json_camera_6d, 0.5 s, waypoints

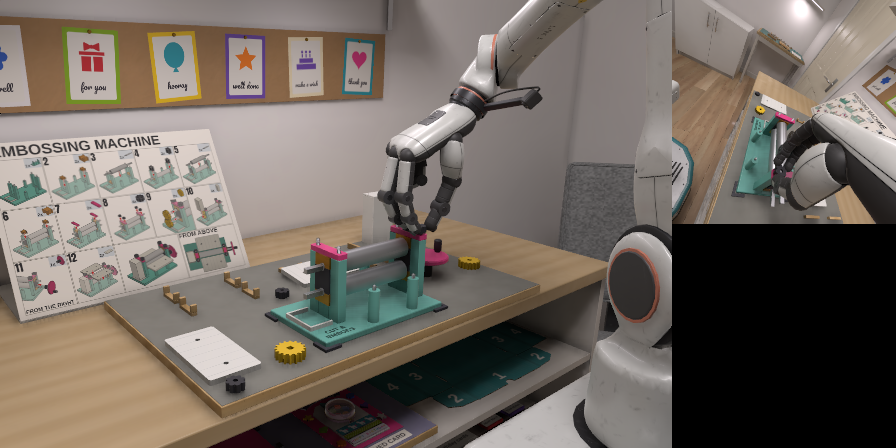R 140 -5 987, -4 97 24, -94 5 -34, 14, tips 22 50 175, 33 84 177, 9 86 177, -14 58 82, -31 58 74. Base. Camera 415, 2 -96 -27
{"arm": {"position": [0.140, -0.005, 0.987], "rotation": [0.337, 0.243, -0.910, -0.941, 0.048, -0.336], "gripper": 0.014, "thumb": [0.022, 0.050, 0.175], "index": [0.033, 0.084, 0.177], "middle": [0.009, 0.086, 0.177], "ring": [-0.014, 0.058, 0.082], "little": [-0.031, 0.058, 0.074]}, "base": [0.000, 0.000, 0.000]}

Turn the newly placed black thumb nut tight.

{"arm": {"position": [0.140, -0.004, 0.985], "rotation": [-0.362, 0.237, -0.902, -0.931, -0.134, 0.338], "gripper": 0.000, "thumb": [0.023, 0.069, 0.169], "index": [0.032, 0.076, 0.174], "middle": [0.008, 0.074, 0.172], "ring": [-0.015, 0.060, 0.080], "little": [-0.030, 0.059, 0.072]}, "base": [0.000, 0.000, 0.000]}
